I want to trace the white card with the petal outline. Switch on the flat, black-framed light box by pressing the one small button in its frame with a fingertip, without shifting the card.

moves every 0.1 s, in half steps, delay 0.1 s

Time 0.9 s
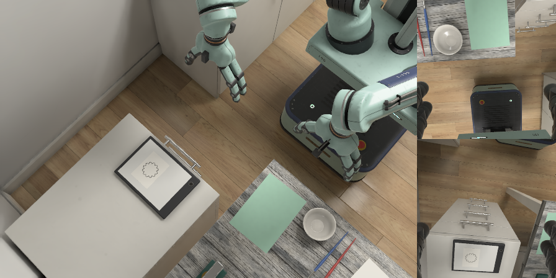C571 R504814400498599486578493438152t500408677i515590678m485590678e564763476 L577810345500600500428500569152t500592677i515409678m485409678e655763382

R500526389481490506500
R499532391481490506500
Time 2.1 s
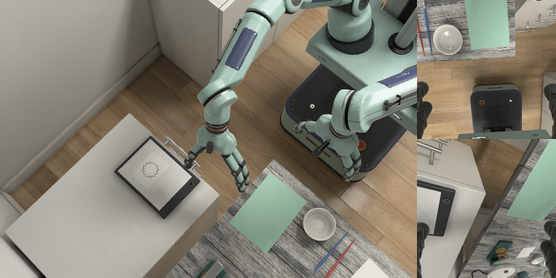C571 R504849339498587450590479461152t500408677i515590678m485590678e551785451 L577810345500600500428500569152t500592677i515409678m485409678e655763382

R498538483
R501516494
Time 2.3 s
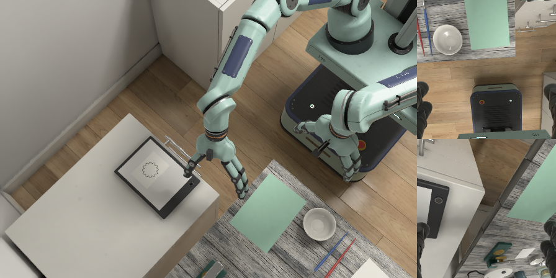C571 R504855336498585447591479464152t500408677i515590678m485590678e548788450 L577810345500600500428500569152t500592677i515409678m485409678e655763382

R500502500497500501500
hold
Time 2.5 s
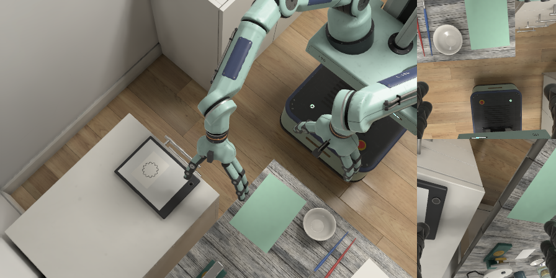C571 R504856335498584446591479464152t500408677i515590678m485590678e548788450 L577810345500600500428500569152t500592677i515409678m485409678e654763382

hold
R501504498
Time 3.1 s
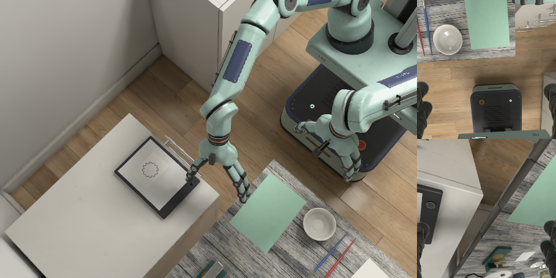C571 R505861334498584446591479464152t500408677i515590678m485590678e548789450 L577810345500600500428500569152t500592677i515409678m485409678e654763382

R508544493
R503532499
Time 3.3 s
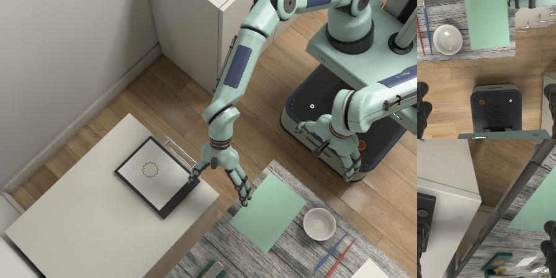C571 R506867333498584446591479464152t500408677i515590678m485590678e547790449 L577810345500600500428500569152t500592677i515409678m485409678e654763382

R500520500
R502516501
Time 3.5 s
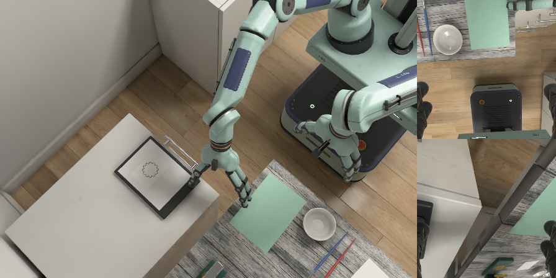C571 R506870333498584446591479464152t500408677i515590678m485590678e546791448 L577810345500600500428500569152t500592677i515409678m485409678e654763382

R503514499
R502512501
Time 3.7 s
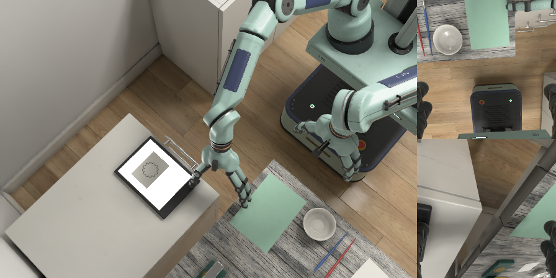C571 R507871333497584446591479464152t500408677i515590678m485590678e546792448 L577810345500600500428500569152t500592677i515409678m485409678e654763382

hold
R500510500
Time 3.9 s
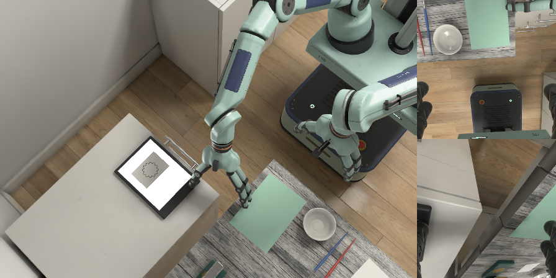C571 R507871333497584446591481464152t500408676i515590678m485590678e546792448 L577810345500600500428500569152t500592677i515409678m485409678e654763382

R500508500500500496500
hold
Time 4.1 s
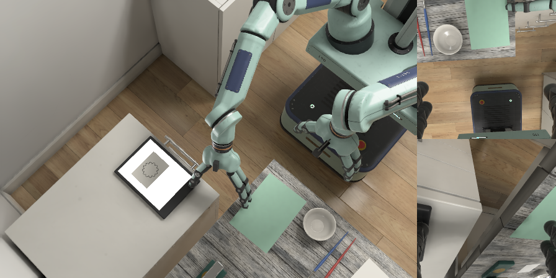C571 R507871333496584446591481464152t500408676i515590678m485590678e547791448 L577810345500600500428500569152t500592677i515409678m485409678e654763382

hold
R500488500
R500466500
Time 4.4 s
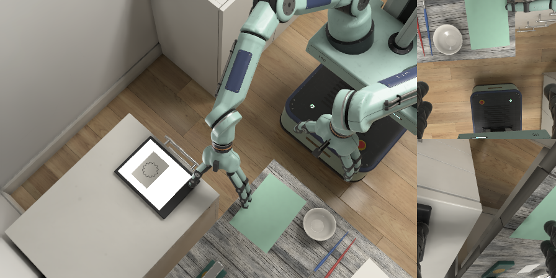C571 R507871333496584446591481464152t500408676i515590678m485590678e547791448 L577810345500600500428500569152t500592677i515409678m485409678e654763382

R502436501
R504416505
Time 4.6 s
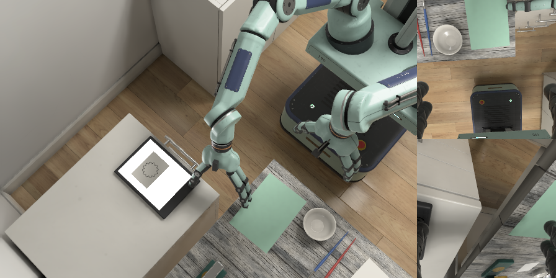C571 R507869333497584446591480464152t500408676i515590678m485590678e547791448 L577811345500600500428500569152t500592677i515409678m485409678e654763382

R509412514
R515416524
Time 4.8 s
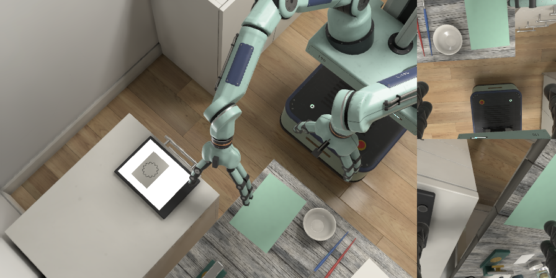C571 R507860333498584446591479464152t500408676i515590678m485590678e548788449 L577810345500600500428500569152t500592677i515409678m485409678e654763382

R528426537
R534440547
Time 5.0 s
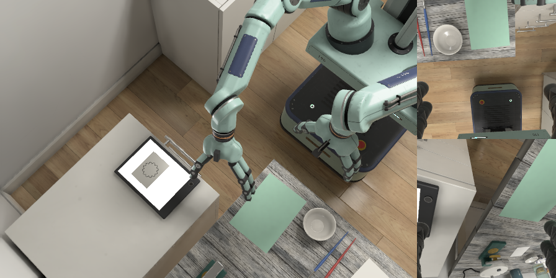C571 R508851335498584446591479464152t500408676i515590678m485590678e550784452 L577810345500600500428500569152t500592677i515409678m485409678e654763382

R530460546
R522476535
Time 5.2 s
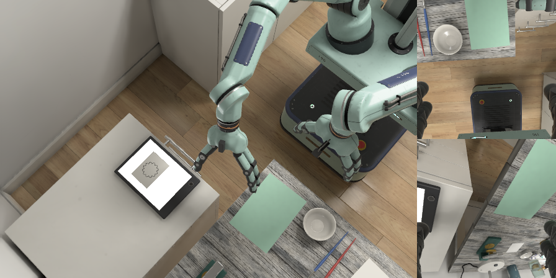C571 R512844340498584445591479464152t500408676i515590678m485590678e553778458 L577810345500600500428500569152t500592677i515409678m485409678e654763382

R514490516
hold
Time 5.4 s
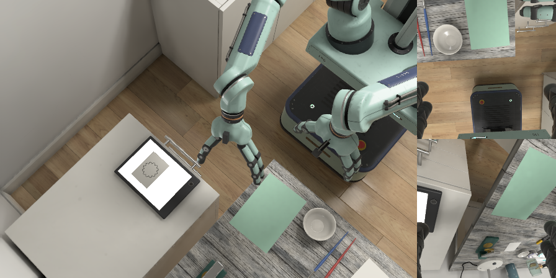C571 R515842344498584445591479464152t500408676i515590678m485590678e555775462 L577810345500600500428500569152t500592677i515409678m485409678e654763382

hold
hold
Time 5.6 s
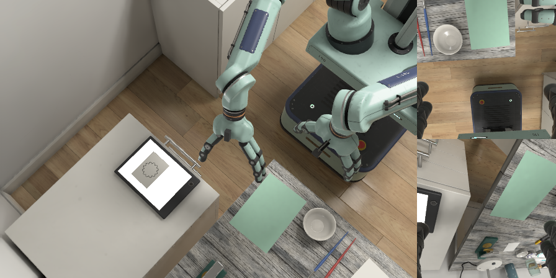C571 R515841345498584446591479464152t500408676i515590678m485590678e555774463 L577810345500600500428500569152t500592677i515409678m485409678e654763382

hold
hold
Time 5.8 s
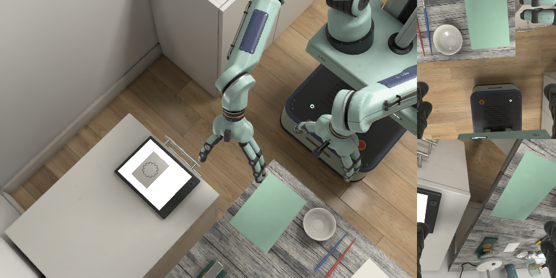C571 R515841345498584446591479464152t500408676i515590678m485590678e555774462 L577810345500600500428500569152t500592677i515409678m485409678e654763382

hold
hold
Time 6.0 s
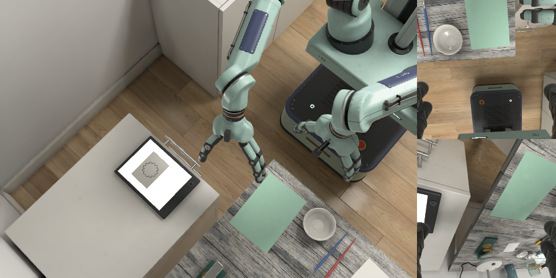C571 R515841345498584446591479464152t500408676i515590678m485590678e555774462 L577810345500600500428500569152t500592677i515409678m485409678e654763382

hold
hold
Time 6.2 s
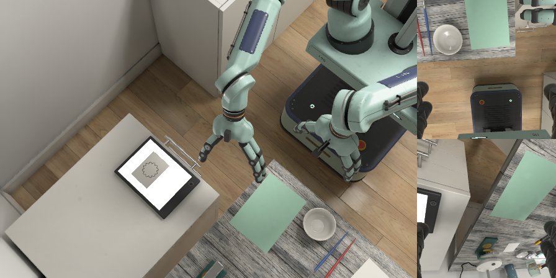C571 R515841345498584446591479464152t500408676i515590678m485590678e555774462 L577810345500600500428500569152t500592677i515409678m485409678e654763382

hold
hold
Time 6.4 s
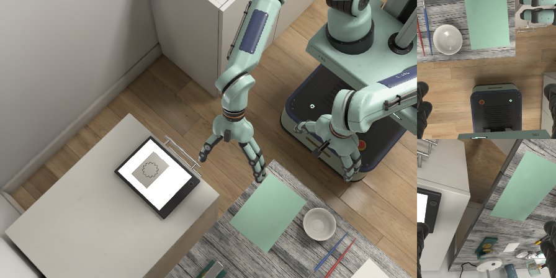C571 R515841345498584446591479464152t500408676i515590678m485590678e555774462 L577810345500600500428500569152t500592677i515409678m485409678e654763382

done
